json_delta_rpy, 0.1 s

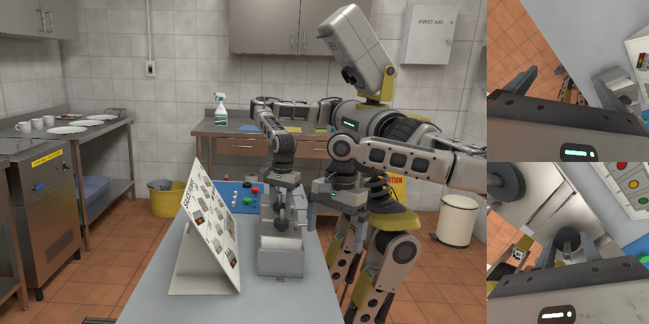R 330 15 147, 0 0 -100, 73 -68 0, 46. L 309 380 233, 1 0 -100, 55 -84 0, 110. Base. Camera 629 1033 607, -16 -94 -29, -99 16 2

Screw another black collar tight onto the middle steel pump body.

{"right": {"position": {"x": 0.5, "y": -0.8, "z": -0.2}, "rotation": {"roll": -0.3, "pitch": 0.1, "yaw": -10.7}, "grip": 0.34}}
